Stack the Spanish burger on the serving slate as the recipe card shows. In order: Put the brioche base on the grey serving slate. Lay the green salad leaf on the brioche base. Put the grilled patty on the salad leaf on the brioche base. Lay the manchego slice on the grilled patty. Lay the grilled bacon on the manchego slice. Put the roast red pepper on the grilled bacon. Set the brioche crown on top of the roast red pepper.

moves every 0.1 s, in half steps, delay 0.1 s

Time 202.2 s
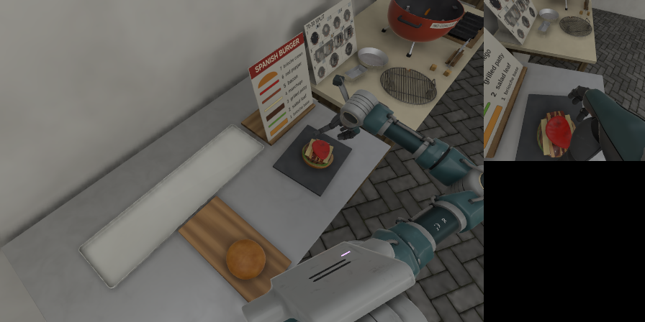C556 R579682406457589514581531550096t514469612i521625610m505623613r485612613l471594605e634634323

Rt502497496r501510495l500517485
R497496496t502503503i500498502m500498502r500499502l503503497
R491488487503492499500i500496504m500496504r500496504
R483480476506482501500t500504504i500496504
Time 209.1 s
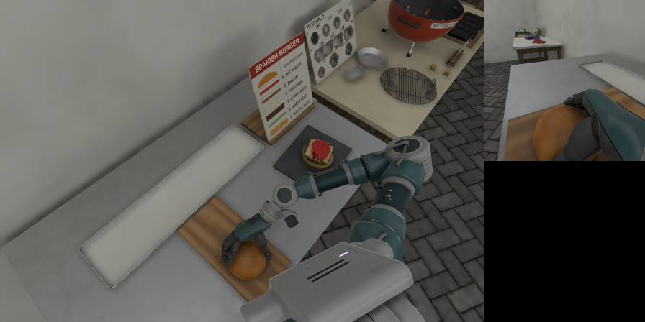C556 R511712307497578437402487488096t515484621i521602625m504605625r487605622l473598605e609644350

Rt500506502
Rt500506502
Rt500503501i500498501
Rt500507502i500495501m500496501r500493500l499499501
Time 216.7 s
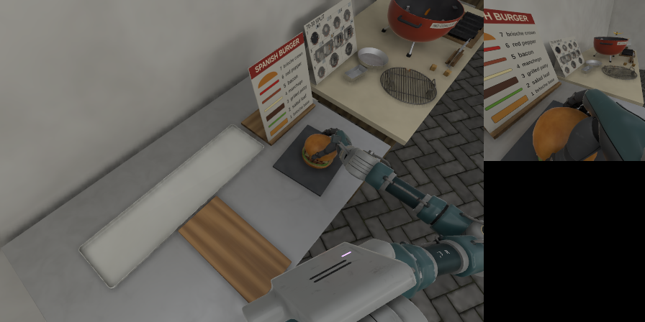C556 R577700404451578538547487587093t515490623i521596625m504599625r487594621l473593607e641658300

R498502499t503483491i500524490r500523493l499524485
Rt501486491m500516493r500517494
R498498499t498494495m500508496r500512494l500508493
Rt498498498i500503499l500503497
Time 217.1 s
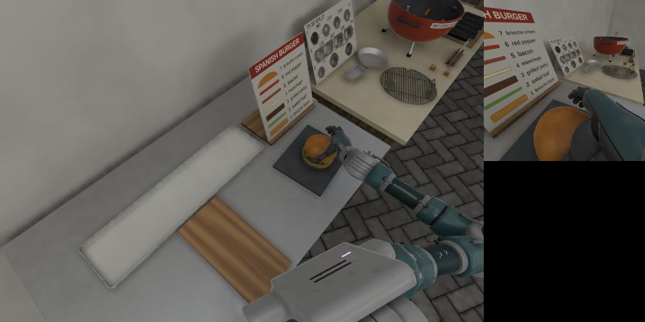C556 R577700405451578538547487587096t516474615i521620615m504620616r487619614l472617593e641658300

R499494497
R497486496
R496476498
R494466499
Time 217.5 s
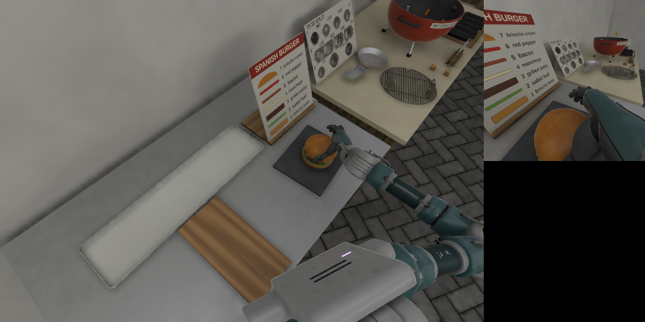C556 R577698404451578538547487587096t515473614i521621615m504621616r488622612l471618591e641657300

R489456499
R483444498501500503500
R475436497
R464430496501500503500
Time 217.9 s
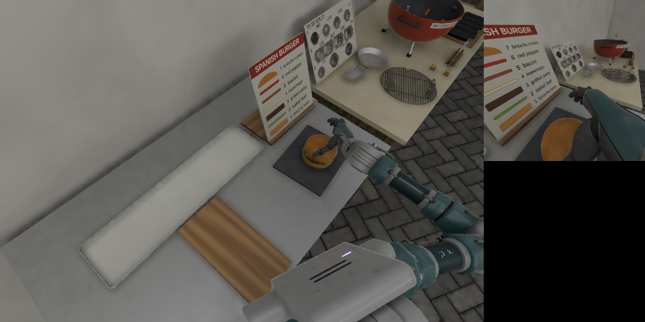C556 R574687404450577539547487587096t515473614i521621615m504621616r488622612l471618591e641654301

R451430496501500503500e493496532
R444434497503500504500e486500542
R439438497503498504500
R440446495503498504500
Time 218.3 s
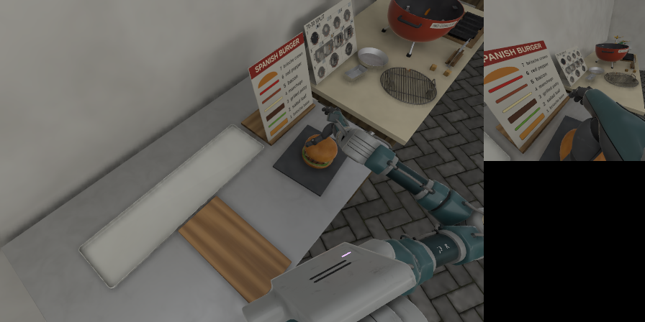C556 R563673404448576539547487587096t515473614i521621615m504621616r488622612l471618591e639653309

R443452494503498504500
R449462495502500505500
R460470496
R475484497
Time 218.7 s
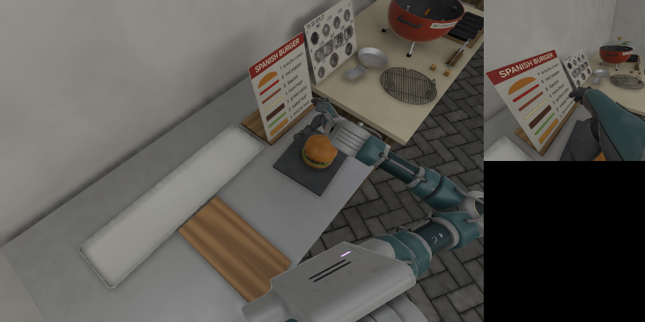C556 R553665403446574540547487587096t515473614i521621615m504621616r488622612l471618591e636650318

hold
hold
hold
hold
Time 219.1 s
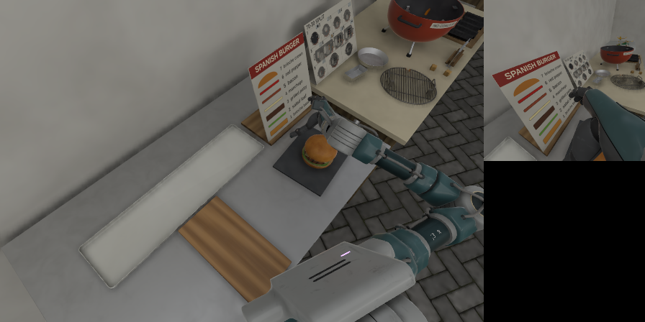C556 R552664403446574540547487587096t515473614i521621615m504621616r488622612l471618591e635650319

R499498497
hold
hold
hold
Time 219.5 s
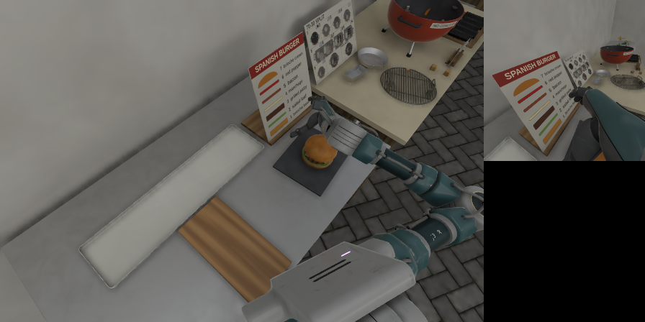C556 R552664403446574540547487587096t515473614i521621615m504621616r488622612l471618591e635650319

hold
hold
hold
hold
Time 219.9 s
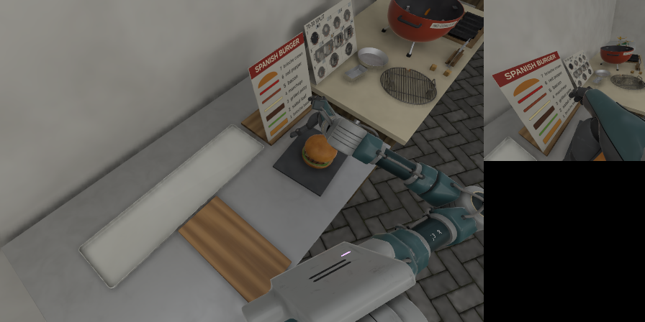C556 R552664403446574540547487587096t515473614i521621615m504621616r488622612l471618591e635650319

done
